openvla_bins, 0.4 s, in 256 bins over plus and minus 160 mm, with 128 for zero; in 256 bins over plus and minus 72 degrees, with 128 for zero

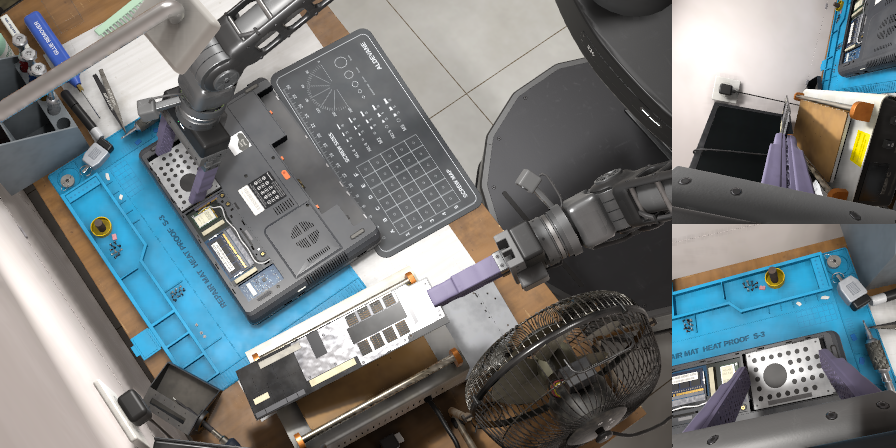R -237 -81 1646, -28 53 80, -56 -77 30, 87. L 134 94 1403, -88 47 10, 24 24 94, 1. Camera 1568, -3 -34 -94

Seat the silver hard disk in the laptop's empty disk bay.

128 131 137 128 128 128 174 106 103 130 128 130 137 0
